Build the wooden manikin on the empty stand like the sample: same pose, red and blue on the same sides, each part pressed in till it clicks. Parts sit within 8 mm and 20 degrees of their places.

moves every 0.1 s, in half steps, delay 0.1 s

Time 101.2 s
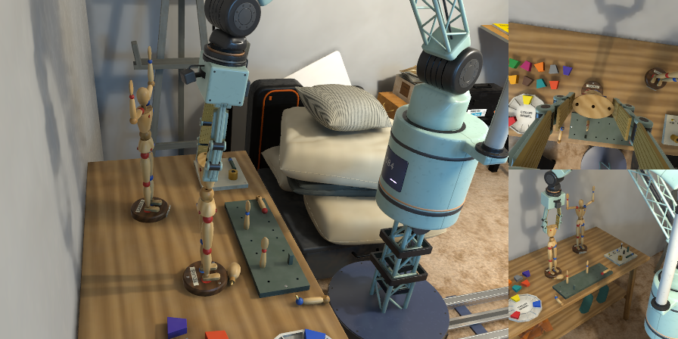C530 R481632480487599496473500596081e568473533

R499516499
R499516499
R500518500
R500522500
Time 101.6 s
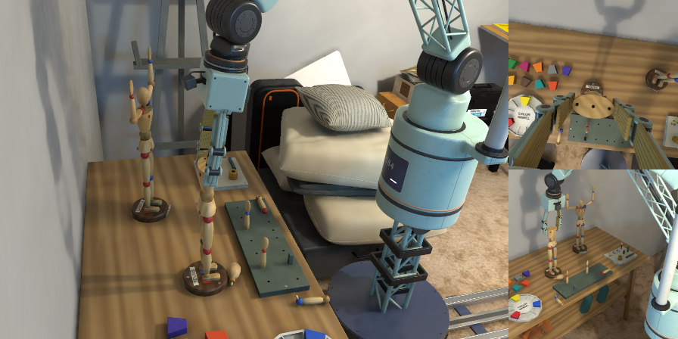C530 R481635480486599496473500596081e567474532

R500526500
hold
hold
hold
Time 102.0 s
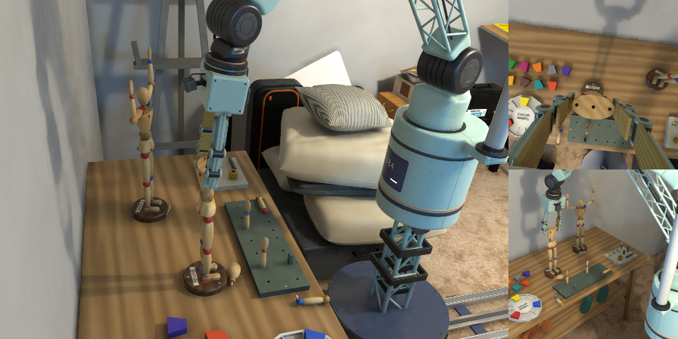C530 R481636480486599496473500596081e567475532

hold
R501506499
R503502500
R501498501
R500496500
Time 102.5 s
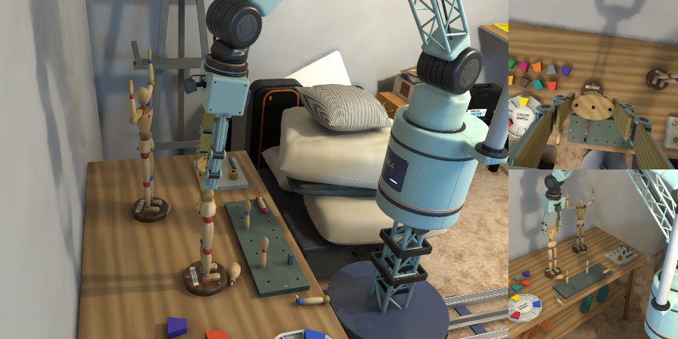C530 R481637480486599496473500596080e567475532

hold
hold
hold
R501496501499500499516
hold
